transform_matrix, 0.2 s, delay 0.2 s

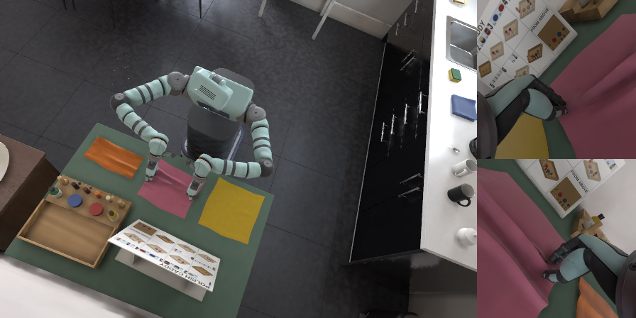R 646 -122 815, 7 0 -100, 100 0 7, 21, tips 13 20 105, 18 51 106, 3 55 105. L 656 86 836, 2 0 -100, -100 -1 -2, 0, tips 13 -29 104, 18 -40 105, 4 -43 103. Base. Camera 1072 216 2214, -45 1 -89, -35 92 19
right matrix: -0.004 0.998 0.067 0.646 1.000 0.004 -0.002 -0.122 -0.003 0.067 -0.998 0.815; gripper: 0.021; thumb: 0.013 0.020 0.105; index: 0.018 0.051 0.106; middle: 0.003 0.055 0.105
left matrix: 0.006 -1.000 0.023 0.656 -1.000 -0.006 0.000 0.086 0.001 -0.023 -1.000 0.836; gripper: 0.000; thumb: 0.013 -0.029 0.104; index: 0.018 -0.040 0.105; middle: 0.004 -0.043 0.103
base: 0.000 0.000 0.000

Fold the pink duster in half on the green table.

right matrix: -0.005 0.998 0.069 0.650 1.000 0.005 -0.002 -0.121 -0.003 0.069 -0.998 0.813; gripper: 0.001; thumb: 0.013 0.031 0.104; index: 0.018 0.040 0.105; middle: 0.003 0.046 0.105
left matrix: 0.006 -1.000 0.022 0.656 -1.000 -0.006 -0.001 0.086 0.001 -0.022 -1.000 0.836; thumb: 0.016 -0.056 0.092; index: 0.015 -0.021 0.095; middle: 0.004 -0.040 0.101
